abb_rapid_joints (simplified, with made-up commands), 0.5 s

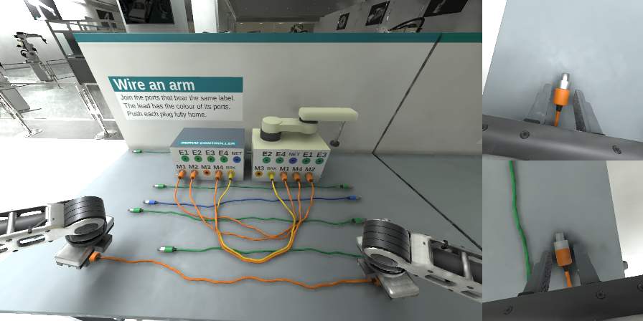R joints 32 66 -61 130 41 -107 143, 296 -340 25, 5 -46 -89, -100 -10 0, 33. L joints 62 79 -93 121 51 -88 139, 313 430 26, 0 45 -89, 100 0 0, 32. Torso joints 460. Base. Head 3 36. Camera 127 4 498, 81 4 -59, 5 -100 0
T_ROB_R: MoveAbsJ [31.7,65.6,-61.4,130.4,40.8,-106.6,143.3], v10, fine, tool0;
T_ROB_R: g_MoveTo 32.7;
T_ROB_L: MoveAbsJ [62.4,79.3,-92.5,120.7,51.0,-87.9,139.5], v10, fine, tool0;
T_ROB_L: g_MoveTo 32.2;
Set_torso [459.6];
Set_base [0.0,0.0,0.0];
Set_head [2.7,36.2];

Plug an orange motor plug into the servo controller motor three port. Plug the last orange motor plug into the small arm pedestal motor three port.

T_ROB_R: MoveAbsJ [31.3,65.3,-61.8,129.8,40.1,-105.9,143.3], v10, fine, tool0;
T_ROB_R: g_MoveTo 0.0;
T_ROB_L: MoveAbsJ [61.9,78.9,-92.8,120.2,50.4,-87.3,139.8], v10, fine, tool0;
T_ROB_L: g_MoveTo 0.2;
Set_base [0.1,0.0,0.0];
